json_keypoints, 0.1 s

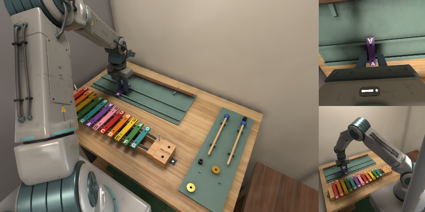R 535 285 851, -1 -1 -100, 3 -100 1, 29. Camera 67 -213 1436, 58 36 -73, 53 -85 1
{"arm": {"points": [536.4, 286.2, 970.6, 534.3, 309.1, 850.3, 535.9, 260.4, 850.9]}}

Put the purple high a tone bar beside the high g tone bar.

{"arm": {"points": [536.1, 286.7, 968.7, 534.5, 301.9, 848.6, 535.5, 269.1, 848.9]}}
